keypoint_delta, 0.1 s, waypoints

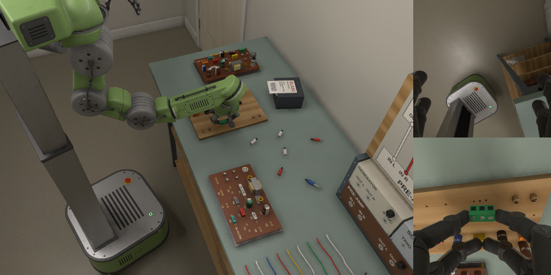R 55 1049 965, -9 92 37, -97 0 -25, 25, tips 18 -20 147, 18 21 147, -18 7 142, -18 -8 142. L -399 934 1537, 0 100 0, 100 0 -2, 126, tips 18 74 147, 18 -74 147, -18 -74 147, -18 74 147. Base. Camera 1124, -1 77 63, 100 1 0

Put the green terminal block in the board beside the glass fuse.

R519493431527501483554501517t500510497i500485496m500500500r500501500 L499500500 B500501500
